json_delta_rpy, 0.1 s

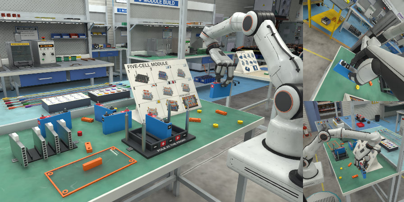R 554 -244 159, 4 3 -100, -99 10 -4, 19, tips 21 47 176, 34 87 177, 8 87 177, -14 60 80, -31 59 72. Base. Camera -236 820 438, 77 -56 -30, -58 -81 1

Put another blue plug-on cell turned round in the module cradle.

{"arm": {"position": {"x": 0.0, "y": -0.2, "z": 3.8}, "rotation": {"roll": 0.1, "pitch": -0.1, "yaw": 3.9}, "grip": 0.03}}
